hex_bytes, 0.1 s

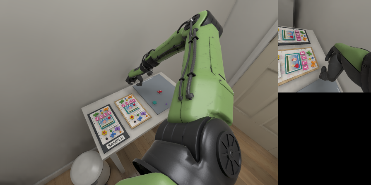R -29 544 549, 0 100 -6, -97 2 24, 12, tips 17 28 107, 18 66 107, 7 43 74, -10 40 66. Base. Head -51 48. Camera 647, 0 75 67, 100 0 0

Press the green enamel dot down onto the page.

87580284C7C0818868DFA800800800800800800800800800800800800800800800800800
